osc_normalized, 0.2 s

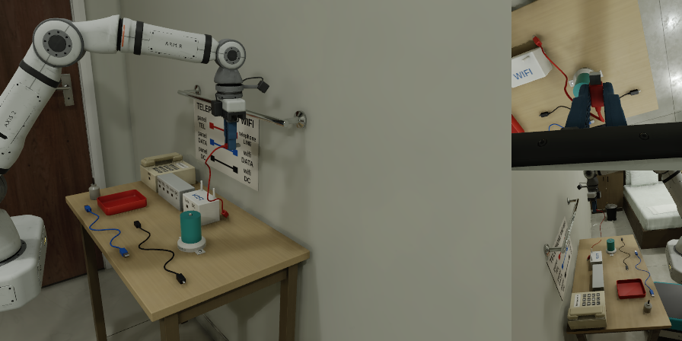R 657 -73 300, 0 0 -100, -1 -100 0, 14. Base. Camera 327 -1073 598, 35 88 -33, 93 -37 1

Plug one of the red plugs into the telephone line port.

[-0.178, 0.228, 0.167, 0.000, 0.008, 0.356, 0.99, 0.000, 0.000, 0.000]
